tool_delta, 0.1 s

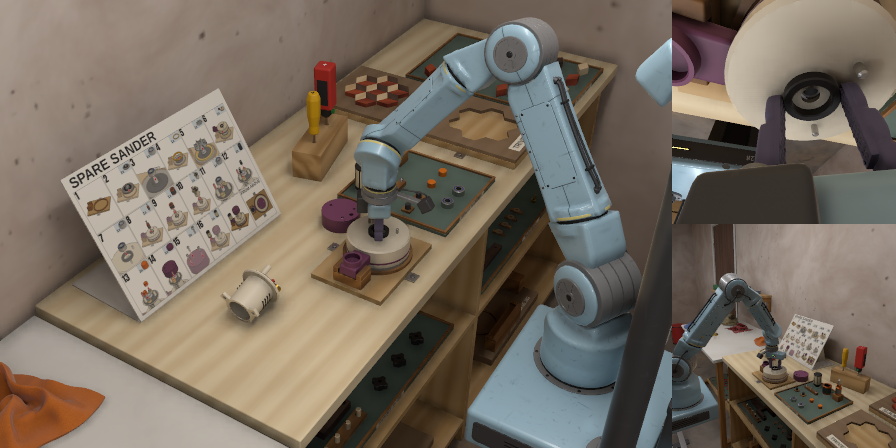R 74 1050 1387, 0 100 1, 4 -1 100, 41. Base. Camera 1948, -1 60 80, 100 1 0

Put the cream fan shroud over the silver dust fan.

R500500500500500500515
